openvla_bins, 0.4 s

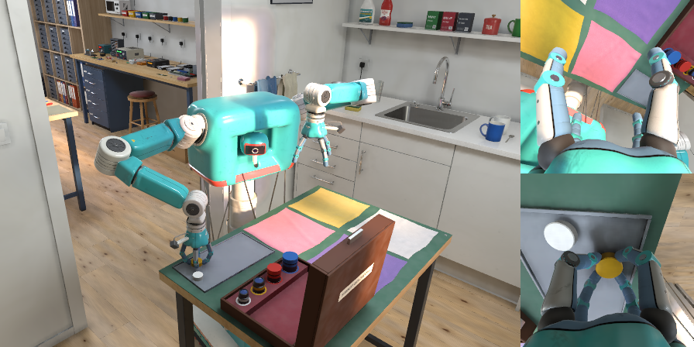R -207 288 1376, -4 91 41, -6 -42 91, 30, tips 0 -20 122, 23 0 122, 0 24 122, -21 0 122. L 178 -60 1441, -3 91 41, 51 36 -78, 126, tips 0 73 123, 73 0 123, 0 -73 123, -73 0 123. Base. Camera 847, 2 -91 -41

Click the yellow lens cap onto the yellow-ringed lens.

134 102 112 128 128 128 31 128 128 128 128 128 128 128 128 128 128 128 128 128 128 128 128 128 128 255 128 128 128 128 128 128 128 128 128 128 128 128 128 128 128
